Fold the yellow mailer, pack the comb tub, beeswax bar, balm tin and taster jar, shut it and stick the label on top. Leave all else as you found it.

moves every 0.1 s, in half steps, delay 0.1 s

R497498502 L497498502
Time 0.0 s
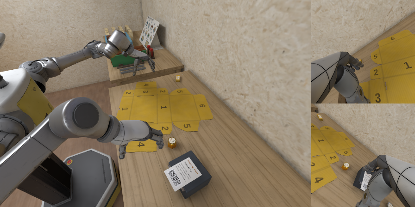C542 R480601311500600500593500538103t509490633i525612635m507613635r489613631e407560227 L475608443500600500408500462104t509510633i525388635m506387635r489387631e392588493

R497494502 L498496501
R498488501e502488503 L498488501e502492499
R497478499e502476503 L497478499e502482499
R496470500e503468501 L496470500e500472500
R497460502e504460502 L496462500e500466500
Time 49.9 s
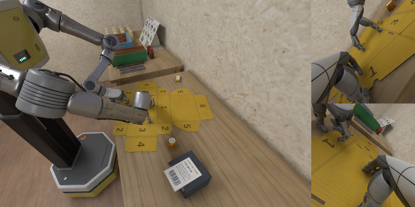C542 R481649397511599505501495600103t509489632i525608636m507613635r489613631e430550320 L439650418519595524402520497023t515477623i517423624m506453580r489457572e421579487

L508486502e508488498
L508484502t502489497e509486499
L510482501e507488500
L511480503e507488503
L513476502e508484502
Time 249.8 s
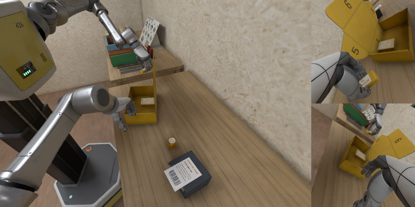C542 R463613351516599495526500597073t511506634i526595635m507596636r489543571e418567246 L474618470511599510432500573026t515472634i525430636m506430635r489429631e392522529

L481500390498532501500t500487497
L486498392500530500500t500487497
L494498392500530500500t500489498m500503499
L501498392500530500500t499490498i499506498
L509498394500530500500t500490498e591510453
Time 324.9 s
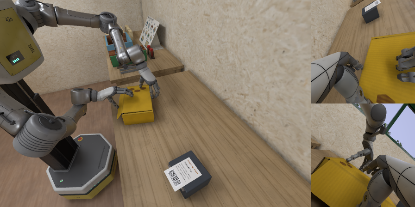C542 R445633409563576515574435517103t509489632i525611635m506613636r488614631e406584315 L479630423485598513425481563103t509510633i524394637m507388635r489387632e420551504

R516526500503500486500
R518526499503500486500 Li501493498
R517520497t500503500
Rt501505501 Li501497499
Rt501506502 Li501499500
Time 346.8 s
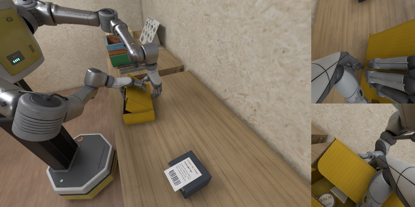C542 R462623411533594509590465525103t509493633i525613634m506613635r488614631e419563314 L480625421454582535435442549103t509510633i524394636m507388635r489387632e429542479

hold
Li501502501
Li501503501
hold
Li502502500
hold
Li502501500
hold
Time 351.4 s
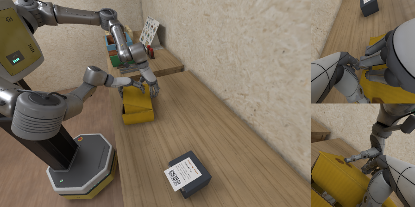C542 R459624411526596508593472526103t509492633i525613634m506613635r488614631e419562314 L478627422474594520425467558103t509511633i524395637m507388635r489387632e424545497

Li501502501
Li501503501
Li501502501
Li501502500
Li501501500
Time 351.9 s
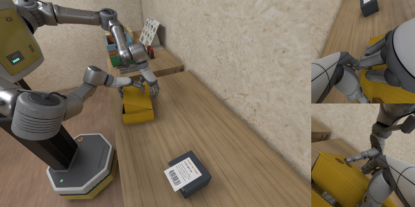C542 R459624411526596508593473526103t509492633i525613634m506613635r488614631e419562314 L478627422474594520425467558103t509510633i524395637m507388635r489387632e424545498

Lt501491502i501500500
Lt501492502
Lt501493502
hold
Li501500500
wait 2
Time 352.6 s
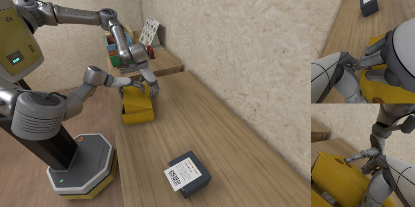C542 R459624411526596508593473526103t509492633i525613634m506613635r488614631e419562314 L478627422474594520425467558104t509511633i525394637m507388635r489387632e424545498

Li501499499
hold
Lt501492502
Li500502501
Li500504502
Li500503501
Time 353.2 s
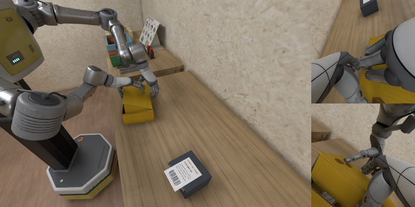C542 R459624411526596508593472526103t509492633i525613634m506613635r488614631e419562314 L477627422474594521425467558104t509510633i525393636m507388635r489387632e424545497

Li500502500
Li500501500
Li500498499
Li501496499
Li501495498
Li501494498
Li501494498
Li501493498
Li501492497
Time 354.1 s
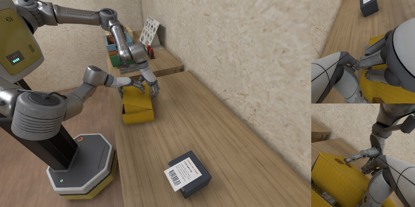C542 R459624411526596508593473526103t509492633i525613634m506613635r488614631e419562314 L478627422474594520425467558103t509510633i524393636m507388635r489387632e424545497

Li500495499
Li500499500
hold
hold
hold
hold
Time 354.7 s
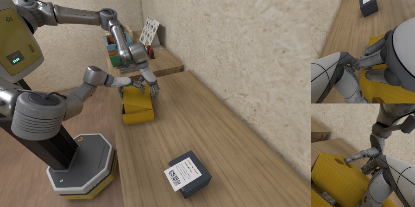C542 R459624411526596508593472526103t509492633i525613634m506613635r488614631e419562314 L477627422474594521426467558104t509510633i525388635m507388635r489387632e424545497

Lt501492502
hold
hold
hold
hold
Lt501491502
hold
Lt501492502
hold
Lt501494501
hold
Lt501495501
Lt501496501
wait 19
R491494501e503492498 L492506502496498493500
R483492499 L488508503492496491500
R476490498 L488508503492496491500
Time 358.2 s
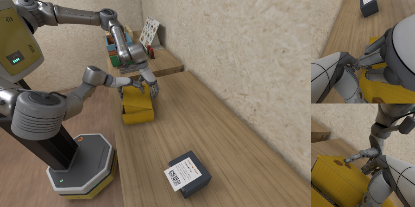C542 R458623411527596508593472526103t509492633i525613634m506613635r488614631e419562314 L477628422476595519424470558104t509510633i525388635m507388635r489387632e423546498

R470486497 L491506501492498491500
R456480493499498503500 L494506501493500492500
R442476493498498508500t499497500e503486493 L494506501493500492500
R429468491497500514500t499496500e506480499 L494506501494500490500
R429460487495500515500t501506501i500495501m500498500r500498500e507476491 L495508503492500491500
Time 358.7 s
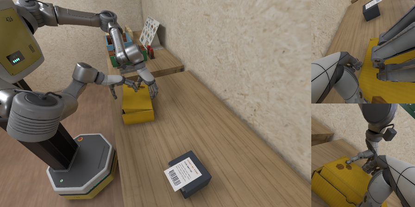C542 R447619409523597507593476527103t509492633i525613634m506613635r488614631e419561312 L476629422483598513422478559104t509509633i525387635m507388635r489387632e421549503

R466464460496494512500t502511501i500491501m500494500r500494500e494462455 L495510503491498489500
R512474430499486505500t502513500i500489500m500491500r500491500e475446415 L493512504489498486500
R535478414498482501500t502510500i500490500m500490500r500490500e462436397 L495512503488500484500
R535480411500482500500t502509500i500491500m500490500r500490500e452436401 L495510503489500486500
R532478413501484502500t502510500i500490500m500490500r500490500e446440409 L495508503
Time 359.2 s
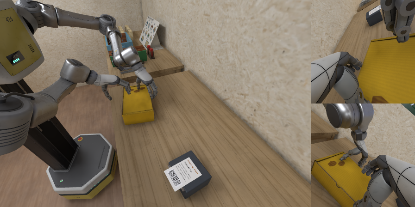C542 R445611394516598506591482537077t511506634i525599635m506601635r488602631e415550296 L476631422494600505420492560104t509509633i525387635m507388635r489387632e416555509

R529478413500484500500t502510500i500490500m500490500r500490500e441436414 L496510505
R529480413500484500500t502510500i500490500m500489500r500490500 L504500502505500509500
R529480413500484500500t501509500i500490500m500489500r500489500 L510488501514500520500
R532478413500484500500t501508500i500489500m500489500r500489500 L513474502518500522500e541436452
R530476414500484500500t500501500i500495500m500490500r500489500 L508456502517500520500t500502500
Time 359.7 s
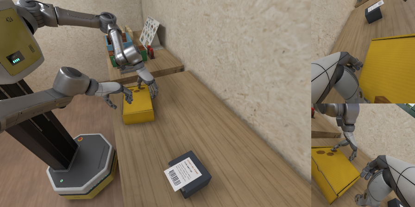C542 R453606370515598509584483551045t514522634i525582635m506584635r489585631e399533274 L477630423485598511422481559103t509506633i525387635m507388635r489387632e418551507

R530476414500484500500t500501500i500496500m500495500r500495500 L499432517510500513500t499504500
R526478424500484500500t500498500i500499500m500501500r500497500 L487418533502500503500
R515484456t500504500i500497500m500500499 L469426553497496495500
R504492488500498500500t500500501i500499500m500498500 L453446570494490490500
R499498503t499500500m500501500r500499500 L442464579493486488500
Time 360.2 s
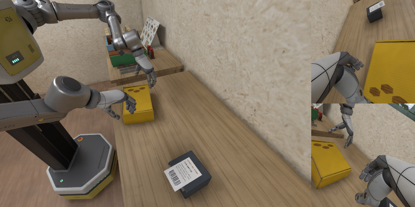C542 R460601351514598511578482560036t514524634i525576635m506578635r489577631e386520265 L473612431480597515421475556104t509510633i525387635m507388635r489387632e420536510

Rt500507499i500496499m500498500 L436474580493486488500e433486594
Rt500502499i501500500m500499500 L433478580493486488500
Ri500501500 L435476579493486488500
Rt500498500 L435476579491486489500
L436478580491486489500
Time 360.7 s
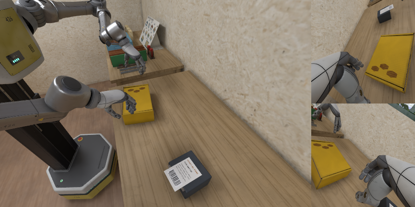C542 R460601352514598511578483560033t515526634i525575635m506576635r489576631e386520265 L457605452491599507412489547104t509510633i525387635m507388635r489387632e400533535

L434480581493486488500
L439480574493488488500
L460486545496492493500
hold
hold
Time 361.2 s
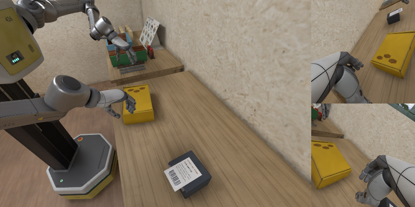C542 R460601352514598511578483560034t515526634i525576635m506576635r489576631e386520265 L444600469500600500407500538104t509510633i525387635m507388635r489387632e376529552

hold
hold
hold
R494496501 L495498503
R494498501 L496498505
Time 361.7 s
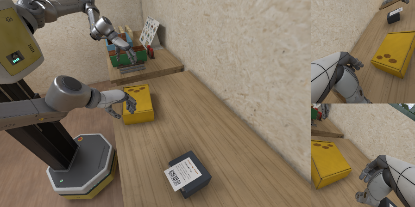C542 R460601352514598511578483560034t515526634i525576635m506576635r489576631e386520265 L444601468500600500407500538104t509510633i525387635m507388635r489387632e376529552

hold
hold
hold
R515504459507502491500
R531510416510506482500
R536516397513508478500
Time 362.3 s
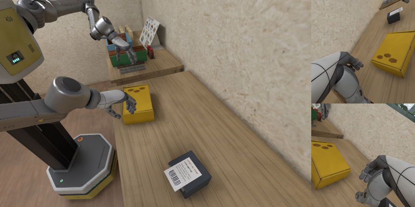C542 R462601349516598512578480560034t515526634i525576635m506576635r489576631e384522264 L444601469500600500407500538104t509510633i525387635m507388635r489387632e375528552

R537518394514508480500
R539518395514510480500
R539516397513510478500 L498500501
R537518398513510478500
R536518397513510478500
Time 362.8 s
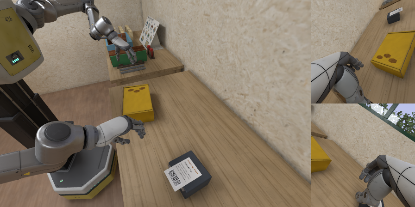C542 R474605322535591522576459550034t515526634i525576635m506576635r489576631e366543257 L444601469500600500407500538104t509510633i525387635m507388635r489387632e375528552

R538518396512510477500
R540522399513510478500
R546540417512510481500
R552556439509508483500
R548568471504506488500
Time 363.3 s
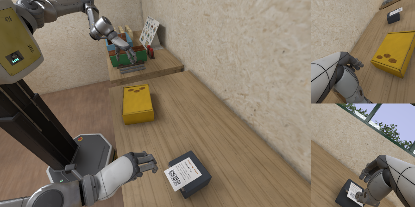C542 R485612296553580529570440538034t515526634i525576635m506576635r489576631e359568262 L444600469500600500407500538104t509510633i525387635m507388635r489387632e375528552

R541566499
R524540509
hold
R497498502
hold
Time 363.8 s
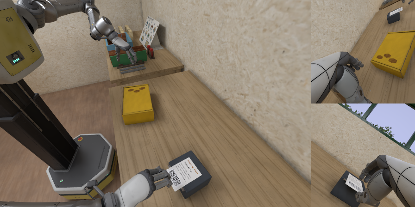C542 R495624293557576530568435535034t515526634i525576635m506576635r489576631e367580272 L444601469500600500407500538104t509510633i525387635m507388635r489387632e375528552

hold
hold
R500498500
R502498499
hold
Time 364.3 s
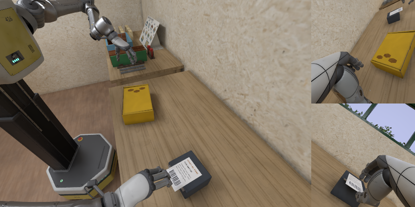C542 R495625293557576529568436535034t515526634i525576635m506576635r489576631e367580272 L444601469500600500407500538104t509510633i525387635m507388635r489387632e375528552

hold
hold
R510514508
R524530516
R532530518
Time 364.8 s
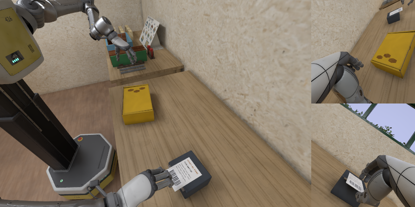C542 R497627294557576529568435535034t515526634i525576635m506576635r489576631e368581273 L444600469500600501407500538104t509510633i525387635m507388635r489387632e375528552

R532522518
R525512515
R517506513
R509502507
hold
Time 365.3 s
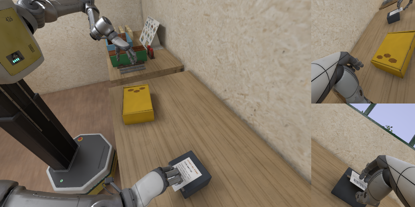C542 R504632298557576530568435535034t515526634i525576635m506576635r489576631e377584281 L444601469500600500407500538104t509510633i525387635m507388635r489387632e375528552

hold
Ri500499500m500499500r500499500
Rt501504500i500496500m500496500r500496500
Rm500496500r500496500
Ri500496500m500496500r500496500
Rt500503500i500496500m500496500r500496500
Ri500496500m500496500r500496500
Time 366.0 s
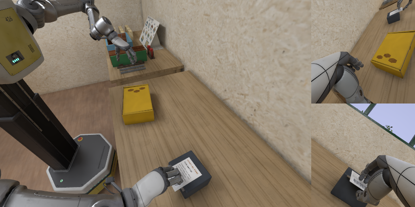C542 R504632298557576529568436535026t515529634i525571635m506572635r489572631e378584281 L444601469500600500407500538104t509510633i525387635m507388635r489387632e375528552

Rt500503500i500496500m500496500r500496500
Rt500503500i500496500m500496500r500496500
Ri500496500m500496500r500496500
Rt500503500i500496500m500496500r500496500
Rt500503500i500496500m500496500r500495500
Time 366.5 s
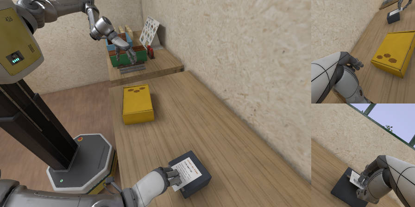C542 R504632298557576529568436535015t516534634i525564635m506565635r489565631e378584281 L444601469500600500407500538104t509510633i525387635m507388635r489387632e375528552

Rt500503500i500496500m500495500r500495500
Rt500503500i500495500m500495500r500495500
Rt501504500i500495500m501500500r500495500
Rt501505500i500495500m500501499
Rt500502499i500499499m500498499r500497500
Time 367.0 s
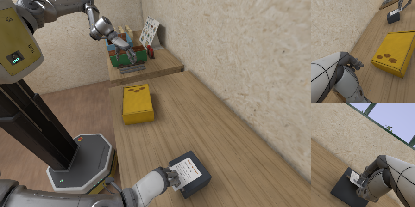C542 R504632298558576529568435535008t516536634i525559636m507561636r489557631e378584281 L444601469500600500407500538104t509510633i525387635m507388635r489387632e375528552

Rt501508497i499496497m500496499r500497500
Rt501508498i499496498
Rt501508498
Rt501508498
Rt501507498r500498499
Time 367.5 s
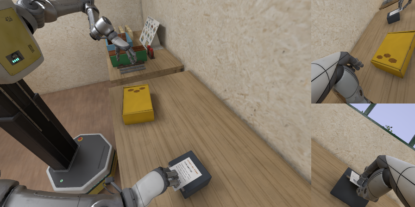C542 R504632298558576529568435535005t516537634i525557635m507560635r489555632e378584281 L444601469500600500407500538104t509510633i525387635m507388635r489387632e375528552

Rt501507498
Rt501507498
Rt500507498
Rt501508498i499497499
Rt501509498i499496499m499497499
Rt501511497i499495498m499496499
Rt501512497i499494498
Rt501513496
Rt501514495i499493497m500495498
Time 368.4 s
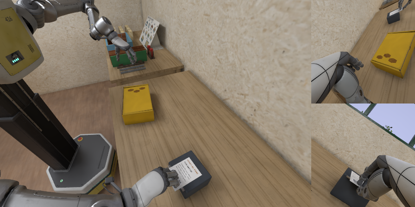C542 R504632298558576529568435535004t516537634i524556635m506559635r489554631e378584281 L444601469500600500407500538104t509510633i525387635m507388635r489387632e375528552

Rt501515495r500498499
Rt501516495i498492497
R499500503t501516495m500494498
R502488503t501516495
R503470505t501516494m500494497
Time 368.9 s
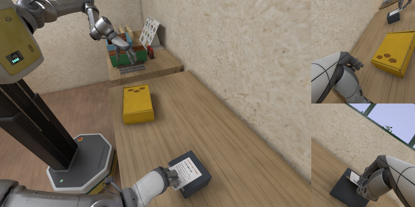C542 R504631298558576529568435535002t517539634i524556635m507559636r489554631e378584281 L444601469500600500407500538104t509510633i525387635m507388635r489387632e375528552

R505442504t501515495i499491497
R500420504t500512496i499490496r500497499
R490404511t499511496i498489495r500499500 L497498502499500498500
R481404519500496500500t499510496m499496498
R474432546500484500500t499511496i498491496m499495498
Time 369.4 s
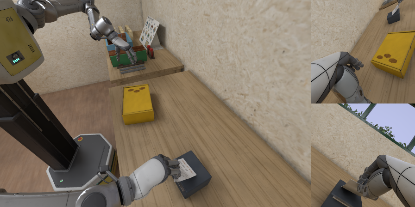C542 R505612300557577529568436535000t517543633i524554635m507557634r489552630e375575273 L444601469500600500407500538104t509510633i525387635m507388635r489387632e375528552

R469462572500472500500t499511496r500499500e507474489
R467482590500468500500t499511496
R466492595503466501500t499511496
R464492596503466501500t498511496r500499500
R463492597500466500500t498511496 L496498500
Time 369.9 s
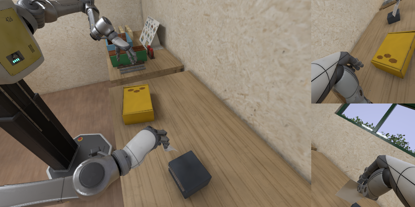C542 R495605324546577544556436553000t517543633i525554635m506556635r489551631e376567269 L445601469500600500407500538104t509510633i525387635m507388635r489387632e375529552

R463492597500466500500t498511496
R465494598502466499500t498511496r500499500
R465494598502466499500t498510496
R465494598500468500500t498510496
R465494598501468502500t497510496
